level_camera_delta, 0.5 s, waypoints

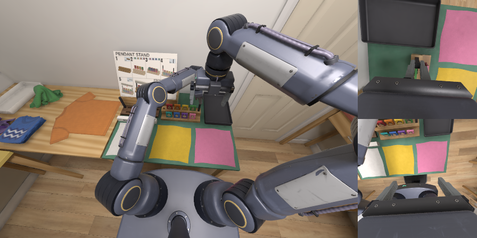R 110 337 316, 0 100 0, 100 0 -9, 110. L 147 597 564, 25 97 -3, -9 0 -100, 13. Base. Head 5 55. Camera 759, 0 82 57, 100 0 0

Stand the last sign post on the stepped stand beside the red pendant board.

R500500500 L500500500501500501512 B500500500 E500500
